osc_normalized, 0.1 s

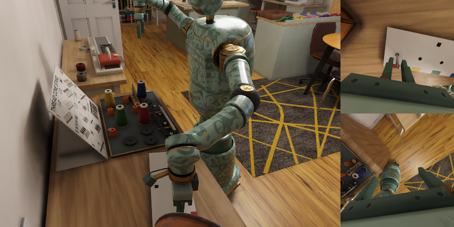R 360 -384 295, 0 0 -100, -34 -94 0, 110. L 439 684 82, 0 0 -100, -20 -98 0, 22. Base. Camera 581 1083 666, -23 -81 -54, -96 26 1

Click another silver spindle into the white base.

[0.000, 0.000, 0.000, 0.000, 0.000, 0.000, -1.00, 0.001, -0.041, 0.100, 0.000, 0.000, 0.000, 0.60, 0.000, 0.000, 0.000]
